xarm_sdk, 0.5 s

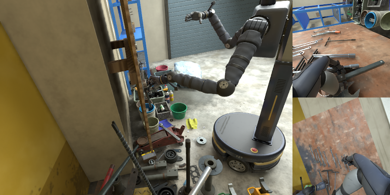R 532 -108 1137, -12 93 -34, 87 27 42, 96, tips 15 -12 123, 21 106 124, 4 106 125, -13 107 122, -28 104 102. L 623 493 799, 61 62 -50, -71 70 0, 20, tips 15 -28 124, 25 -62 125, 7 -63 125, -10 -42 56, -22 -42 51. Camera -39 1272 1370, 56 -64 -53, -80 -58 -14
right.set_servo_cartesian([532.0, -107.7, 1137.3, 128.9, -57.4, 153.3])
right.set_gripper_position(850)
right.move_thumb(14.9, -12.0, 123.1)
right.move_index(21.1, 105.6, 124.2)
right.move_middle(3.9, 106.3, 125.3)
right.move_ring(-12.6, 106.7, 121.6)
right.move_little(-28.1, 104.3, 102.2)
left.set_servo_cartesian([622.6, 493.3, 799.3, -179.8, 60.3, -134.4])
left.set_gripper_position(178)
left.move_thumb(15.5, -27.6, 124.1)
left.move_index(24.6, -62.5, 125.1)
left.move_middle(6.6, -62.9, 124.7)
left.move_ring(-10.0, -42.3, 56.3)
left.move_little(-21.9, -41.8, 51.1)

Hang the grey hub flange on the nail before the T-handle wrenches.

right.set_servo_cartesian([531.9, -107.6, 1137.5, 128.9, -57.4, 153.4])
left.set_servo_cartesian([615.2, 485.6, 799.9, -179.9, 60.2, -134.4])
left.set_gripper_position(213)
left.move_thumb(15.9, -27.2, 124.1)
left.move_index(24.5, -65.2, 125.1)
left.move_middle(6.6, -66.4, 124.7)
left.move_ring(-10.4, -41.8, 56.7)
left.move_little(-21.6, -41.9, 51.2)
